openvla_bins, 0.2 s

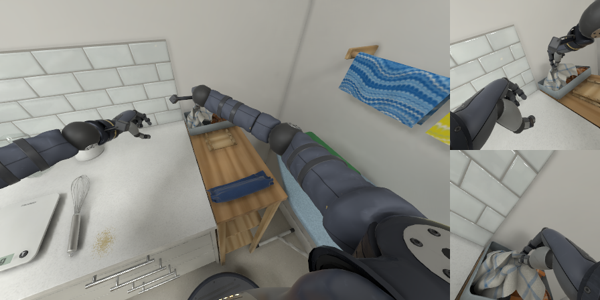R -130 -217 759, -10 33 94, -19 -93 31, 0, tips 15 41 126, 17 54 126, 6 45 63, -10 43 56, -22 42 51. L -296 -80 606, 31 29 91, 7 94 -33, 25, tips 15 -19 124, 15 -75 125, 7 -43 74, -10 -41 66, -21 -39 59. Base. Head -20 46. Camera 1442, 0 -70 -72

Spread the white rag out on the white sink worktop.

127 120 114 133 125 125 0 128 128 128 128 128 128 128 128 128 128 128 128 128 128 128 128 128 128 128 128 128 66 128 128 128 128 128 128 128 128 128 128 128 128 128 128 128 128 128 128 128 128
